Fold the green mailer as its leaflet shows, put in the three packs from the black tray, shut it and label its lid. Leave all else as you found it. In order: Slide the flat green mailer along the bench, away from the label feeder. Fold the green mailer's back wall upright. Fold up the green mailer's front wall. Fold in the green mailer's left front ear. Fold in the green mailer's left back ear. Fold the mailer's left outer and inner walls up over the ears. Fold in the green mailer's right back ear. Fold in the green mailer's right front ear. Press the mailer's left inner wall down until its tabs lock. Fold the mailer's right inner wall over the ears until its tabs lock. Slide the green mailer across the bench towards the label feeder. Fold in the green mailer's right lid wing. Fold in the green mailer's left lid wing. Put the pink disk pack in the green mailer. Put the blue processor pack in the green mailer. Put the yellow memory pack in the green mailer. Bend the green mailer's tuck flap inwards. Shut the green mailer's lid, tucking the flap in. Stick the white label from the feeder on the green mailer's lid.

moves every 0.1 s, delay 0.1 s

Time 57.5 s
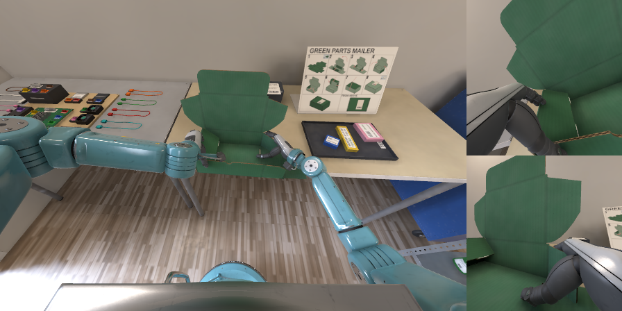C552 R530624359427561531504459591066t526508625i520590625m504589625e581607253 L474610342497597526527525407096t513510623i522404627m503393625e415550301 E500552

L510506504490500524500i498504500e543494513
L508507503491508509500t505498500
L508509504490514496500i499503501
L507511503489518486500t504499500i499504501m505504501
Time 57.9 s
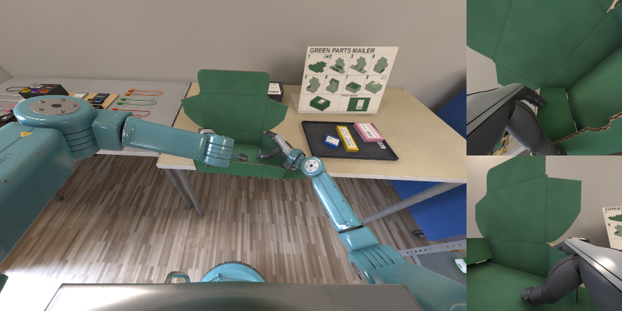C552 R530624359427561531504459591066t526508625i520591625m504589625e581607253 L476611343473595515517520404094t515508623i520407626m497391624e422548304 E500552

L507514502488519482500t502500501i500502501m509505503
L506515501489515487500t499504501i500499500m514508504
Lt497504500i501497499m519510505
R496508500501498498500 Li501496499m521512506
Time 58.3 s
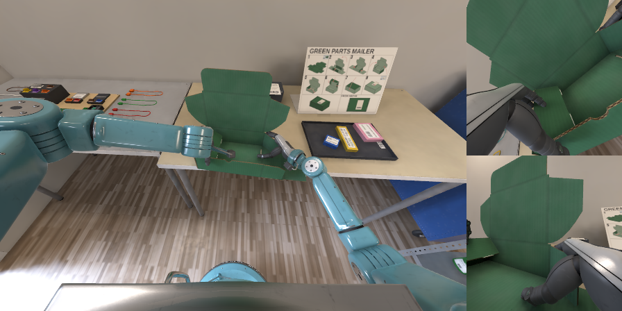C552 R531624359427561531505459591066t525509625i519591625m504589625e582607253 L477611345490599513504514401096t517510623i520408627m488388621e413548302 E500552

Li501496499m522513506
Li501493499m524515507
Li501491498m525516506
Li500492498m526518506
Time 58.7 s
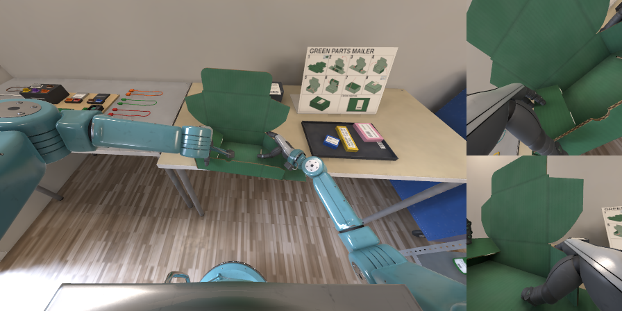C552 R531624359427561531504458591066t525509625i519591625m504589625e582607253 L477610345490598514504515401096t515512623i521401626m489389622e413548301 E500552

Lm528519506
Lm529520505
Li500499500m529521505
Lm529522505
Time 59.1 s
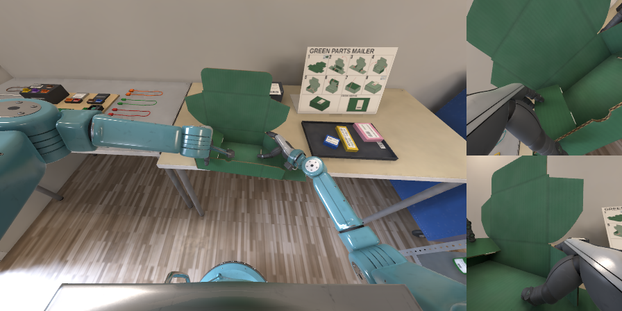C552 R531624359427561531504458591066t525509625i519591625m504589625e582607253 L477610345490598515504515401096t515512623i521395624m489390623e413548301 E500552

L508519497
Lm528523504
Lm528523504
Lm528524504
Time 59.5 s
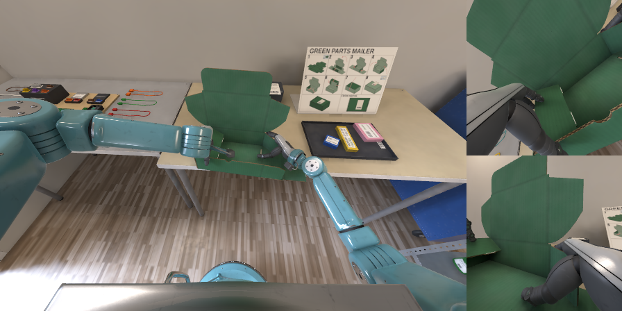C552 R531624359427561531504459591066t525509625i519591625m504589625e582607253 L477610345489598515504515401096t515512623i521395624m489391624e413547301 E500552

Lm528525504
hold
Lm527526504
hold
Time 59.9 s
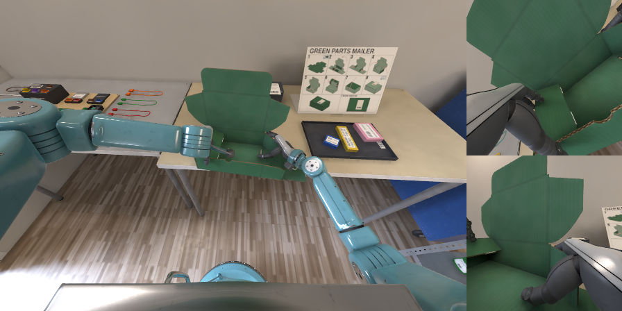C552 R531624359427561531504459591066t525509625i519591625m504589625e582607253 L477610345489598515504515401096t515512623i521395624m489392624e413547301 E500552

Lm527527503
hold
Lm526528503
hold
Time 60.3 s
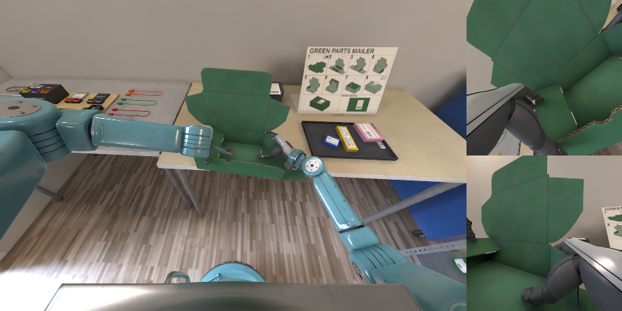C552 R531624359427561531504459591066t525509625i519591625m504589625e582607253 L477610345489598515504515401096t515512623i521395624m489393624e413547301 E500552

Lm526528503
hold
Lm526529503
hold
Lm526530503
hold
Lm525530502
Lm525531502
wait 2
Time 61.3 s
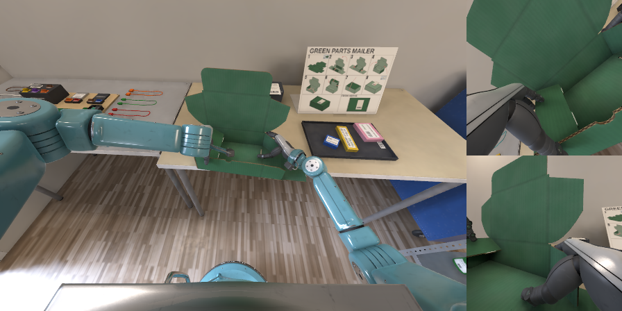C552 R531624359427561531504459591067t525508625i519591625m504589625e582607253 L477610346489598515504515401096t515512623i521395624m490394624e413547301 E500552

L507515494495501510500m525531502
L506510494501497521500e540497513
L508507497500501516500
L507507499497506504500
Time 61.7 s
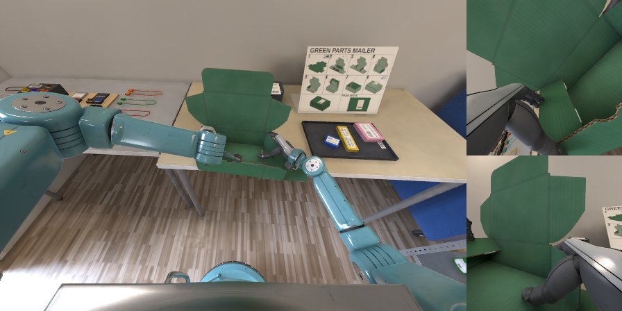C552 R531624358427561530504459591064t525510625i520590625m504589625e582607253 L475610345468593520507523403096t515515622i522394624m505400627e423546304 E500552

L507508499496508498500m511524499
Lm510521498
Lt500495502m510518498
Lt500494502m510516498
Rt491496500 Lt500493502m510515498
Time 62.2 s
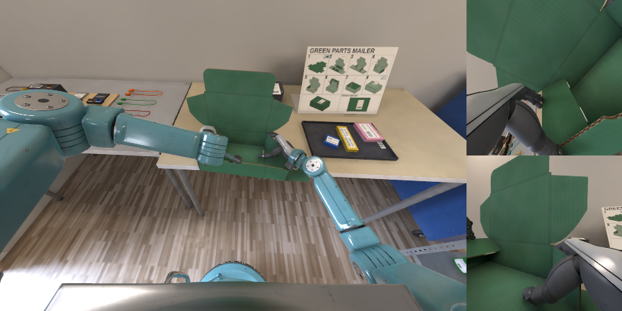C552 R531624359427560531504459591064t524510625i519590625m504589625e582607253 L475610346469593520505523403096t515516622i522394624m507402627e423546304 E500552

Lt500492503i499499500m510513499
Lt500492503m510512499
Lm510511499
Lt501491503m510509499
L509509498497504501500t501490503i499502501m510509499
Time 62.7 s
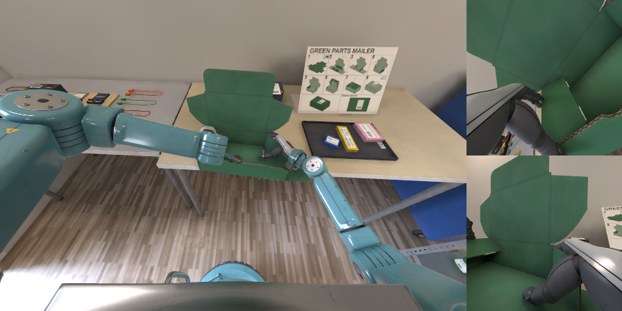C552 R531624359426560531504459591064t524510625i519590625m504589625e582607253 L475610345469593520505522403096t515515622i521392623m507400626e423546304 E500552

L510508497498500506500t501490503m510508499
L511508497499499510500m510507499
L512508498499502510500t504492502i499504501m509507499
L513508499498506506500t506493502i499505502m509506499
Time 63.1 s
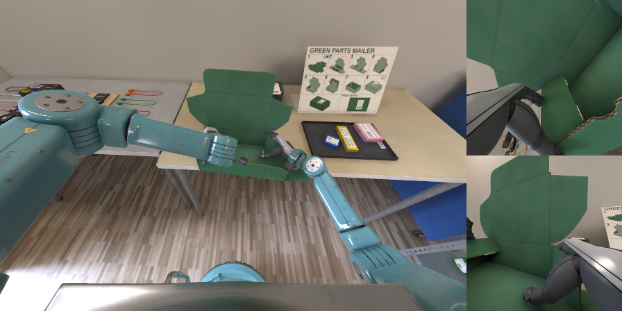C552 R531624359426560531504459591064t524510625i519589625m504589625e582607253 L476610345457588518507523403096t510511623i521391623m507398626e430547305 E500552

L513508499496508500500t508494502i499506502m509506499
L514508499495508497500i499506502m509504499
L513508498496507497500t509495502i500508503
Lt509495501i501509503m511503499
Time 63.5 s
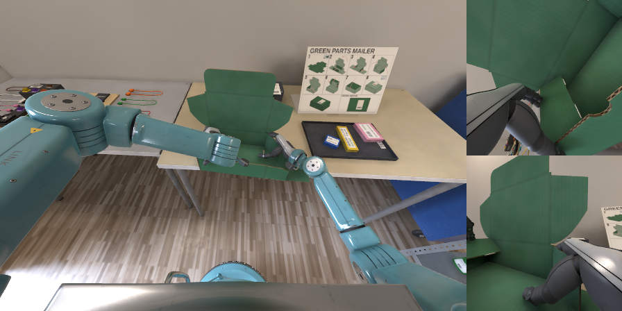C552 R532624359426560531504459591064t523510625i519589625m504589625e582607253 L476611345457589518504522402096t512510623i519390622m504397625e430547305 E500552

L512508499t509496501i502510504m511503500
Lt507497501i502511504m512502500
Lt506498500
Li503511504m513501500
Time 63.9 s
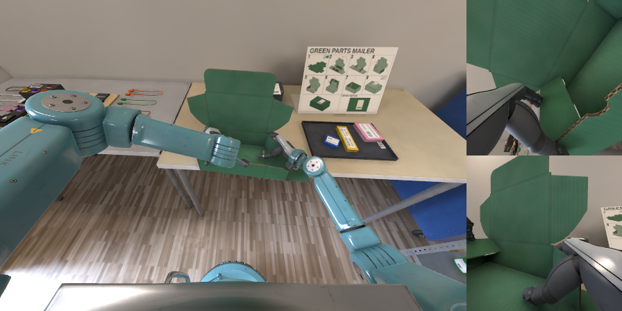C552 R532624359426560531504459591064t523510625i519589625m504589625e582607253 L477611345457588519504523403096t517510623i519392623m503398626e430547305 E500552

Li503511504m513500499
Li503512504m513499499
Lm513498499
Lm514498499
Lt503497501i503513504m514497498
Lt502497501m514496498
Lt501497501
Li502513504m515495498
Li502514504m515494497
Lt500497500m515493497
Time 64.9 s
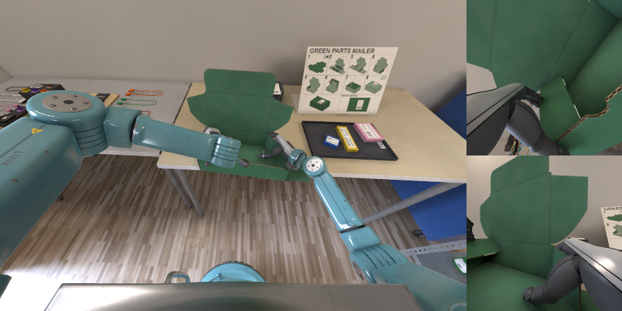C552 R532624359426560531504459591064t523510625i519589625m504589625e582607253 L477611345457588519505523403096t517510623i521392623m503396626e430547305 E500552

Li502515504
Lt500497501m516493498
Li502516505m516493497
hold
L502505501m500502501
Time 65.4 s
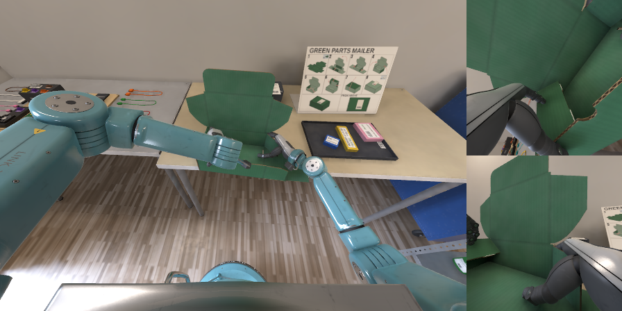C552 R530624358426560531504459591064t524510625i520589625m504589625e581607252 L479612344459589518501521402096t515510623i523405627m518389623e431547305 E500552

Li501500500m488504502
Lt501498500i500497499m488504502
Li499494499
Li499493498m496502500
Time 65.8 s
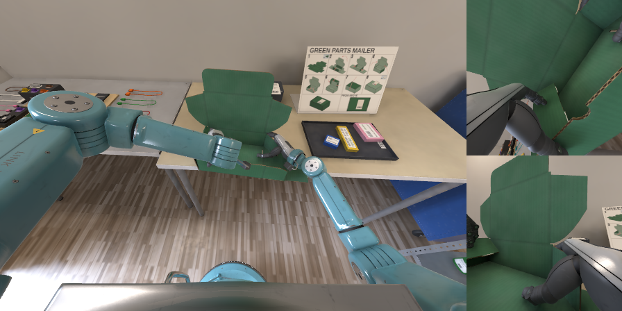C552 R530624358426560531504458591064t525510625i520589625m504589625e581607252 L479612344459589518500519402095t516508623i523403627m506393625e430547305 E500552

Lt501499500i499493498m498501500
Li499494498
Li499493498
hold
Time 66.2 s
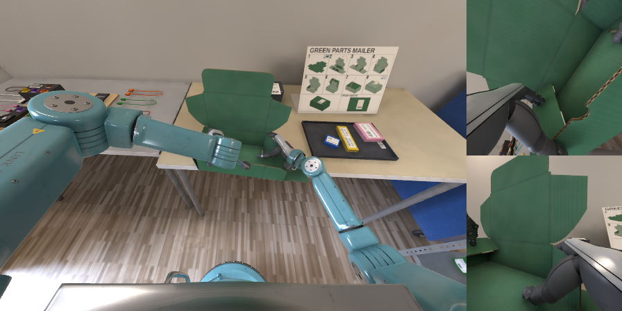C552 R530624358426560531504458591064t525511625i520589625m504589625e581607252 L479612344459589518500519402096t516508623i521396625m504394625e430547305 E500552

hold
hold
hold
L499503501496505492500m501500501
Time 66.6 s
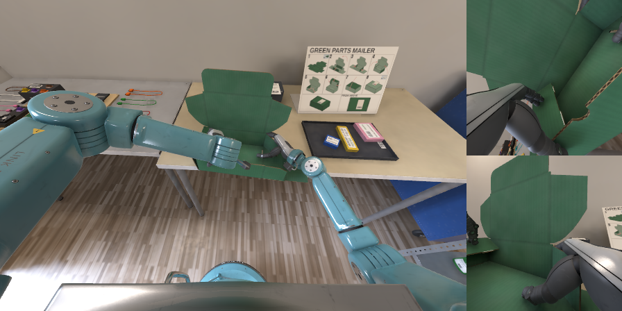C552 R530624358426560531504458591063t525511625i520589625m504589625e581607252 L479612344459589518500519402096t516509623i521394624m504394625e430547305 E500552

L498505501493509484500
L496507502490511481500e459496491
L496510503487512481500e459499488
L494512503486511483500e462503486
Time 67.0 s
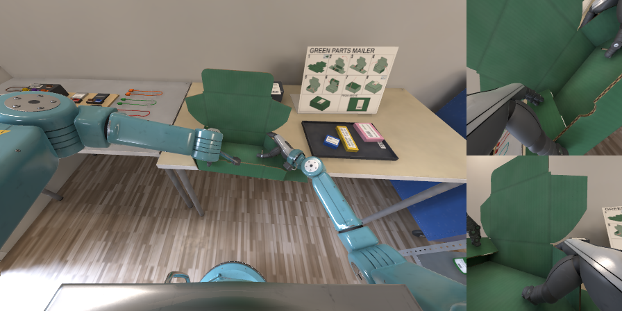C552 R530624359426560531504458591063t525511625i520590625m504589625e581607253 L480613344484598512487510401096t517509623i521394624m504390624e415546302 E500552

L491513503487509486500m501504501e470504487
L492513502491505492500t499498500m500506502
L494512501494501497500t498498500m498508503
Lm497510503
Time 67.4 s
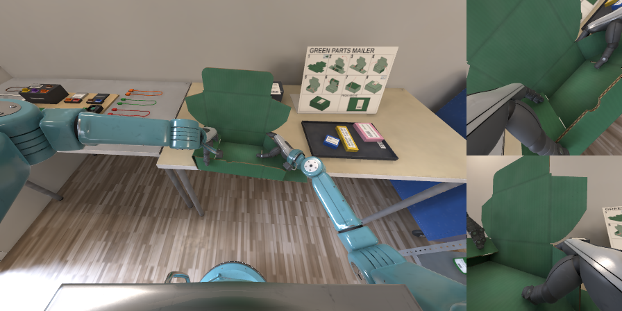C552 R530624359426560531504458591063t525511625i520590625m504589625e581607253 L480614345499600506478505403096t517509622i521394624m508388624e407546299 E500552

Lt498498500m497511503
Ri501498500 Lm496512503
Lm496513503
Lt498498500
Lm495514503
Lm495515503
Lm494516503
Lm494517503
Lm494518503
Lm493519503
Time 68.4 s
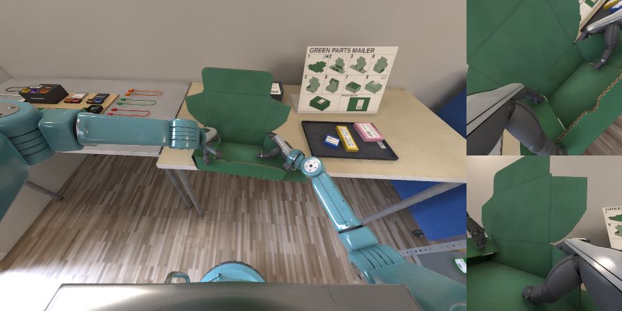C552 R530624358427560531504458591063t525511625i520589625m504589625e581607253 L480614345500600506477506403096t515510622i521394624m506389624e407546298 E500552

hold
Lm493520503
Lm493521503
Lm494522503
Lm494523503
hold
Lt500497501m494524503
Lm494524503
Lm494525503
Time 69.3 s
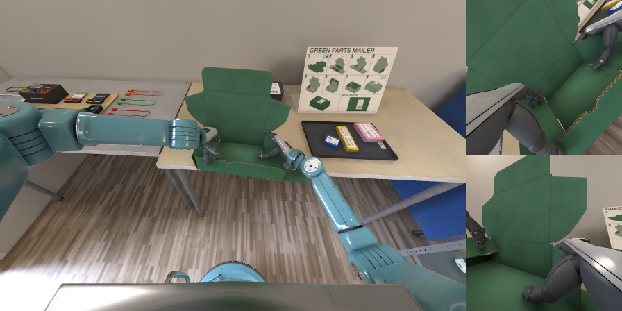C552 R529624358427560531504458591063t525511625i521589625m504589625e581607253 L481613345500600506476506403096t515511622i521394624m504391625e406546298 E500552

hold
Lt501496501m495525502
hold
Lm495525501
hold
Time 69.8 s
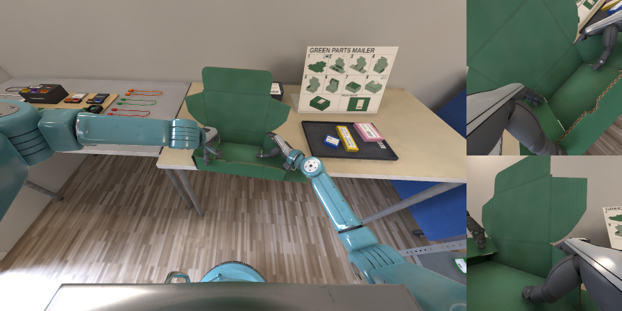C552 R529624358427560531504458591063t525511625i521589625m504589625e581607253 L481613345500600506476506403096t515511622i521394624m504392626e406546298 E500552

Lm495525501
Lm495523501
hold
Lm495522501
hold
Lm496521501
Lt502497500
hold
Lt502497501m495520502
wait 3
